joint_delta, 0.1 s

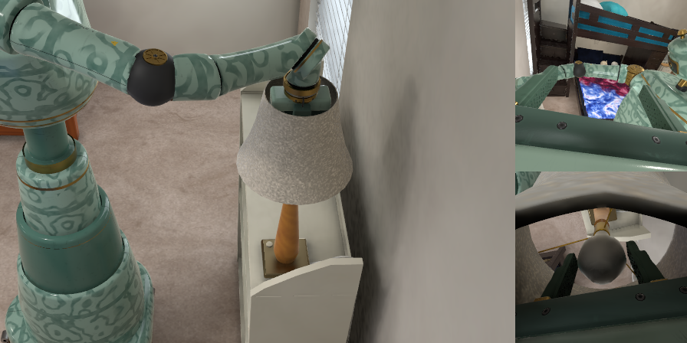R joints 79 29 -86 59 113 -101 150, 566 -250 382, 0 0 -100, 100 2 0, 66. L joints 81 33 -30 85 -68 99 -64, 388 114 873, -32 -94 -7, -95 32 2, 110. Torso joints 601. Camera 407 -1314 1339, 6 71 -70, 100 -5 3

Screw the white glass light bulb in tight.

R523506501513525470525500 L500500500501500500500500
